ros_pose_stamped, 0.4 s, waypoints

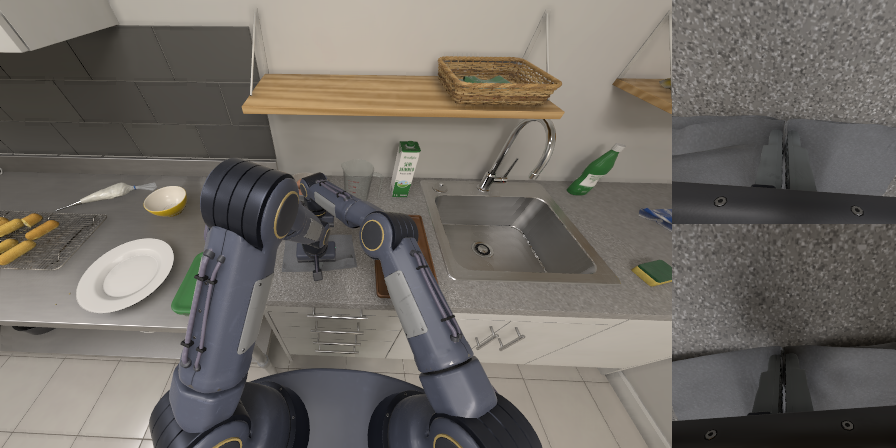R 597 95 14, -6 0 -100, 8 -100 0, 3. L 486 84 15, 21 1 -98, -8 100 -1, 3. Base. Head 3 48. Camera 52 4 695, 67 3 -74, 5 -100 0
right_pose: {position: {x: 0.5966, y: 0.0953, z: 0.0139}, orientation: {x: 0.999, y: 0.041, z: -0.032, w: 0.000}}
right_gripper: {position: 0.0028}
left_pose: {position: {x: 0.4861, y: 0.0843, z: 0.0155}, orientation: {x: -0.041, y: 0.993, z: 0.002, w: 0.108}}
left_gripper: {position: 0.0029}
base: {forward: 0.0000, left: 0.0000, turn_left: 0.000}
head: {pan: 0.052, tilt: 0.835}

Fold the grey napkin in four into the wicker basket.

right_pose: {position: {x: 0.5966, y: 0.0953, z: 0.0298}, orientation: {x: 0.999, y: 0.041, z: -0.033, w: 0.000}}
right_gripper: {position: 0.0024}
left_pose: {position: {x: 0.4858, y: 0.0846, z: 0.0297}, orientation: {x: -0.041, y: 0.993, z: 0.002, w: 0.107}}
left_gripper: {position: 0.0000}
